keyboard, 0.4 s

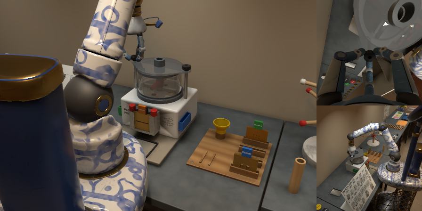R -90 391 1084, 0 100 -1, -42 0 -91, 25, tips 0 -19 146, 18 9 146, -19 11 146. Base. Camera 654, -1 48 88, 100 2 0

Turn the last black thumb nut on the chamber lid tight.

> a1 s1 e47 x17 thumb 0 6 -2 index -7 -3 -3 middle 4 -3 -2
